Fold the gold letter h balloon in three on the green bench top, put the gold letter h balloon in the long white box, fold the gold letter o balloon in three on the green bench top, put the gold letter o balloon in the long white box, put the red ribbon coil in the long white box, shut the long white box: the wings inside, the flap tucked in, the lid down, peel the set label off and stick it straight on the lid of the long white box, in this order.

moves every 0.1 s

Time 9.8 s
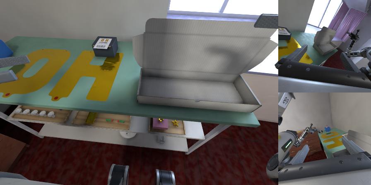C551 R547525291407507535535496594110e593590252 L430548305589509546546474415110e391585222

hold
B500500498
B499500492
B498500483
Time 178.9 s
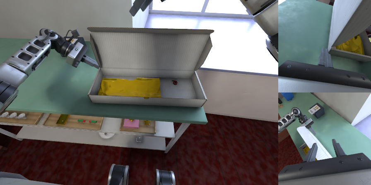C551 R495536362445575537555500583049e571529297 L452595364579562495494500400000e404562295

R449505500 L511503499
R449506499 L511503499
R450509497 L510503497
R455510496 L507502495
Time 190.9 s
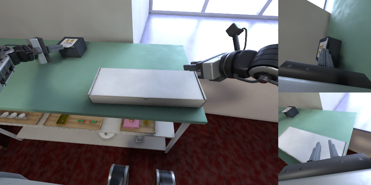C550 R545572335461557572588500547025e622548250 L398585396554525580497596472000e394565285

L500494500
L500482502
L500471503
L500469502
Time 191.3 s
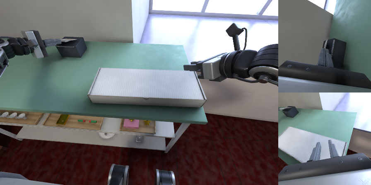C551 R545572335461557572588500547025e622548250 L398576397554526580497596471000e393562285

L502464499
L507462495
L520472487500502500500
L534486479500504500500e481497475
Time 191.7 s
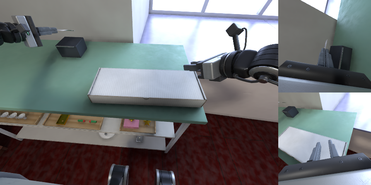C551 R545572335461557572588500547025e622548250 L405563393556526579497595470000e387558280

L542495474499505500500e482498473
L546498472499505500500e485497476
L547499473500505500500e488495480
L547499473500505500500
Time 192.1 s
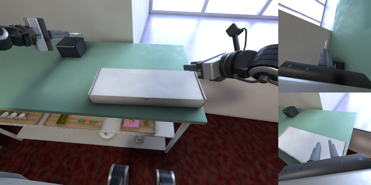C551 R545573335461557572588500547025e622548250 L424562380561527575494595470000e380557269

L547499472499506500500
L546499472499506500500
L546499472499505500500
L546499472499505500500
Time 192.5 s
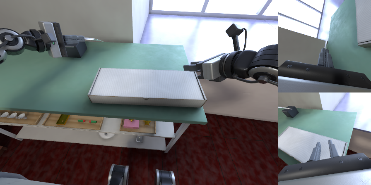C551 R545573335461557572588500547025e622548250 L445562367566529569492595469000e376553265

L546499473499505500500
L546499473499505500500
L546498472499506500500
L547499472499506500500
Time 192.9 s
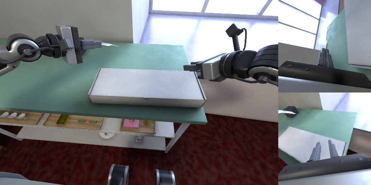C551 R545573335461557572588500547025e622548250 L463561356571529564489594469000e377552267

L546500472499505500500
L542498475499504500500
L526499485
L508500495500501500500
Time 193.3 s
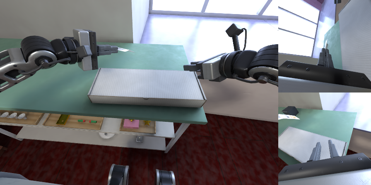C551 R545573335461557572588500547025e622548250 L480561346574530560487594468000e381558271

hold
hold
B499500501
B495500507
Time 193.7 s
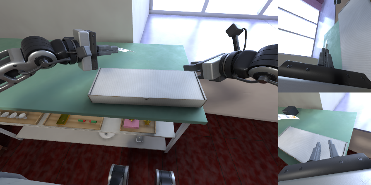C551 R545573335461557572588500547025e622548249 L479561346575530559487594468000e381558272

B488500520
B480499534
L499499499 B472499546
R499499500 B465498556
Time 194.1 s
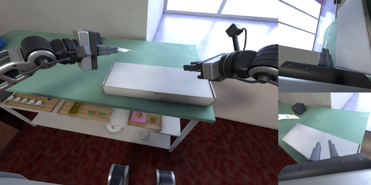C551 R545573335461557572588500547025e623548249 L479561346575530559487594468000e382558276

L499499499 B460498564
B458497570
B457497572
R500500500 L500500500 B457497571
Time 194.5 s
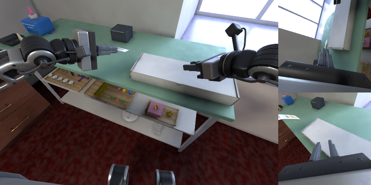C551 R545573336461557572588500547025e623548249 L479561346575530559487594468000e383558277

B459498567
B463498561
B469498552
R501501500 B476499540
